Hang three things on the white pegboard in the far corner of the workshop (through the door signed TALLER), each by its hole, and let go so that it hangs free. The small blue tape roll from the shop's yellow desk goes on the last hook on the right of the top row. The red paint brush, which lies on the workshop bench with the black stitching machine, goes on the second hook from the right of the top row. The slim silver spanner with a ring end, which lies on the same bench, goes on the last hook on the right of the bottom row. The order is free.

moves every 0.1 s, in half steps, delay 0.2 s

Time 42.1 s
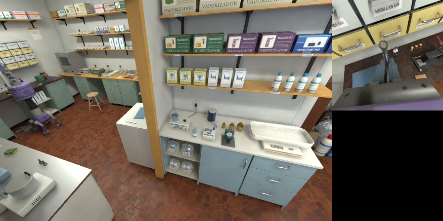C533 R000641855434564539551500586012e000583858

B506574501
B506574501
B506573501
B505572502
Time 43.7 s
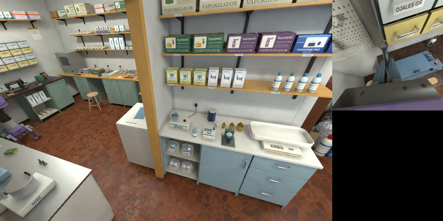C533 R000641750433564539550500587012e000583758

B503538501
B503534501
B503530500
B502525500
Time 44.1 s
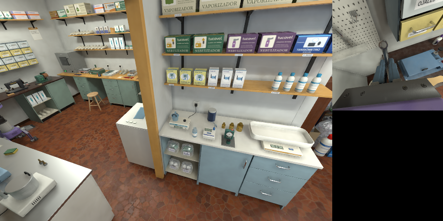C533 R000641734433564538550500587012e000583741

B501520501
B501516501
B501512500
B501508500
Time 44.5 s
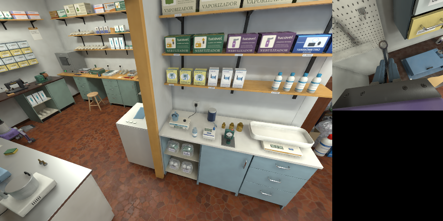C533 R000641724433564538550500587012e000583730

hold
hold
hold
hold
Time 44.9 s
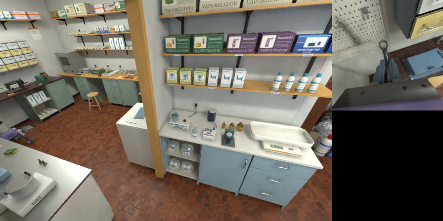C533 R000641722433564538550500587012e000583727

hold
hold
E506495
E527480
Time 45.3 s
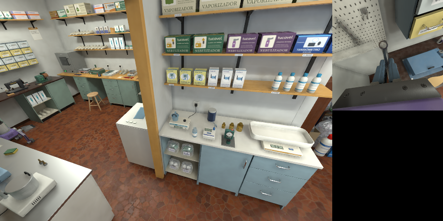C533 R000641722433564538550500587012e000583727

E558456
E591431
E618411
E631400
